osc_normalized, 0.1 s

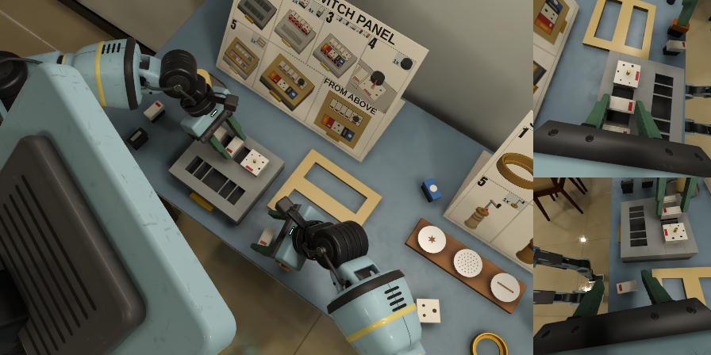R 440 -103 95, -10 65 -76, 99 14 0, 65. L 560 72 67, -2 -55 -84, -100 3 0, 44. Base. Camera 247 -248 1082, 27 20 -94, 58 -82 -1

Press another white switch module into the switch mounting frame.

[0.000, 0.000, 0.000, 0.000, 0.000, 0.000, -0.18, 0.001, 0.000, -0.017, 0.000, 0.000, 0.000, 0.38, 0.000, 0.000, 0.000]
